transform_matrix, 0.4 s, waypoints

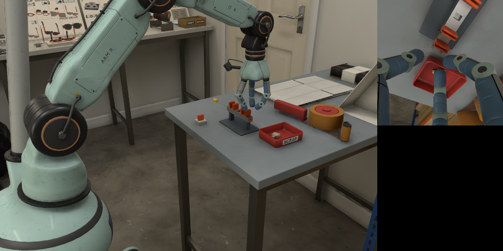R 555 10 101, 0 -1 -100, 100 -3 0, 24, tips 0 -32 147, 12 6 147, -12 7 147. Camera -118 -754 522, 44 78 -44, 86 -51 -4
matrix: 0.033 0.999 0.002 0.555 0.999 -0.033 -0.007 0.010 -0.007 0.003 -1.000 0.101; gripper: 0.024; thumb: 0.000 -0.032 0.147; index: 0.012 0.006 0.147; middle: -0.012 0.007 0.147

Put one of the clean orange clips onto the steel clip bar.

matrix: 0.033 0.999 -0.003 0.469 0.999 -0.033 -0.004 0.150 -0.004 -0.003 -1.000 0.088; gripper: 0.025
